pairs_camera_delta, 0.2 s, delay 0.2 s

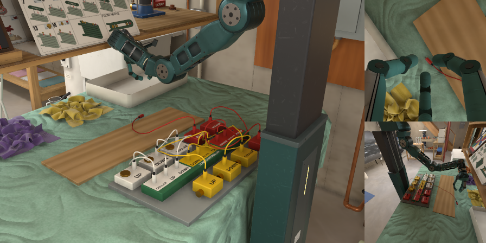R -154 -194 1749, 30 69 66, -19 72 -67, 26, tips 0 -22 152, 19 11 152, -18 10 153. Base. Camera 1549, 2 -91 -42

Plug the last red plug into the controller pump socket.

position x=-1 y=+35 z=+16 thumb thumb_x=+0 thumb_y=+0 thumb_z=+0 index index_x=+0 index_y=+0 index_z=+0 middle middle_x=+0 middle_y=+0 middle_z=+0 | base forward=+0 left=+0 turn_left=+0.0
